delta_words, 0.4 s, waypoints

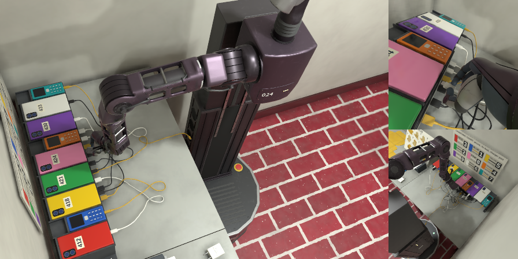R -191 1356 734, -29 94 -15, -33 5 94, 3, tips 17 28 91, 15 47 92, 6 38 52, -8 36 47, -18 35 43. Base. Camera 1450, 11 84 53, 99 -12 0

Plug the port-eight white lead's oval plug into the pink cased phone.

R down 1 away 1 tipaway 1 ccw 1 close 3t501506497i501494496m500500500r500499500l501499500 B500500500
